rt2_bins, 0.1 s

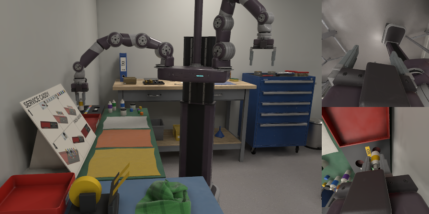R 367 -624 92, 0 1 -100, 46 -89 -1, 26. L 202 402 355, 0 1 -100, -1 -100 -1, 94. Base. Camera 1665 391 431, -91 -34 -22, -35 94 1

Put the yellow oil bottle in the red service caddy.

0 128 128 128 128 128 128 195 128 128 128 128 128 128 0 128 128 128
